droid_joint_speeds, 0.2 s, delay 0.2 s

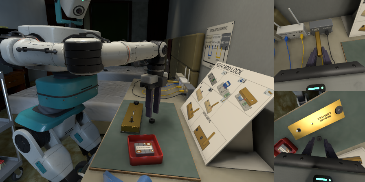R joints 91 11 -88 84 -89 93 -89, 467 -3 60, 0 0 -100, 32 95 0, 42. L joints 108 92 -104 135 -117 75 61, 435 401 104, 55 15 -82, 26 -97 0, 21. Torso joints 235. Base. Camera 609 -606 344, -32 90 -30, 94 35 4

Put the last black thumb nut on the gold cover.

[0.00, 0.00, 0.00, 0.00, 0.00, -0.01, 0.00, 0.67, 0.00, 0.00, 0.00, 0.00, 0.00, 0.00, 0.00, 0.91, 0.000, 0.000, 0.000, 0.00]
